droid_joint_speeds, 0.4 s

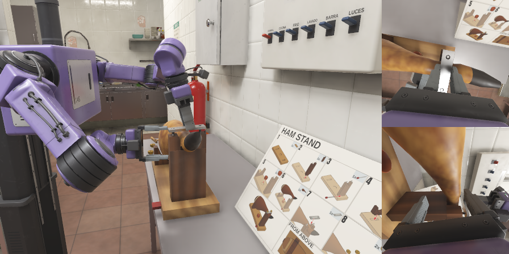R joints 52 33 69 130 -99 134 -51, 396 -57 207, 100 2 -1, 0 16 99, 87. L joints 83 -5 105 79 18 131 42, 477 -117 283, 23 4 -97, 19 -98 0, 27. Torso joints 823. Base. Camera 460 -861 469, 3 97 -25, 100 -3 -1

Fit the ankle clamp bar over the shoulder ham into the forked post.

[0.00, 0.00, 0.00, 0.00, 0.00, 0.00, 0.00, 0.07, -0.04, -0.01, -0.02, -0.01, -0.01, -0.03, 0.02, 0.79, 0.000, 0.000, 0.000, 0.000]
